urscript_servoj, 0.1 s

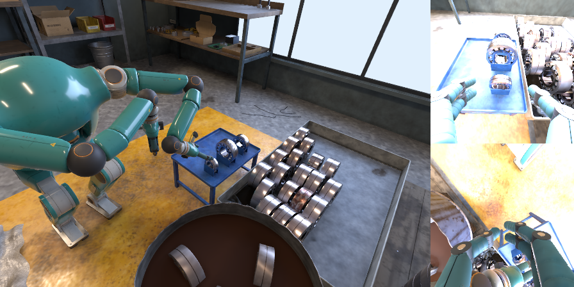R joints 128 0 -69 85 77 -101 -32, 359 226 511, 0 0 -100, -79 62 0, 6, tips 0 -12 146, 12 11 147, -12 11 147. L joints 98 82 -86 127 -136 113 69, 462 427 420, 11 78 -62, 99 -14 -1, 88, tips 0 53 145, 12 -52 146, -12 -52 146. Torso joints 71. Base. Camera 962 -260 1114, -43 68 -60, 82 56 5
servoj([2.2387, 0.0025, -1.2043, 1.4752, 1.3358, -1.7562, -0.5636]) # right
rq_move(243) # right
set_thumb([0.000, -0.012, 0.146]) # right
set_index([0.012, 0.011, 0.147]) # right
set_middle([-0.012, 0.011, 0.147]) # right
servoj([1.7170, 1.4312, -1.5071, 2.2133, -2.3723, 1.9720, 1.1984]) # left
rq_move(76) # left
set_thumb([0.000, 0.053, 0.145]) # left
set_index([0.012, -0.052, 0.146]) # left
set_middle([-0.012, -0.052, 0.146]) # left
set_torso([0.071])
set_base([0.000, 0.000, 0.0000])

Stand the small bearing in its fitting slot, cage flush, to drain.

halt
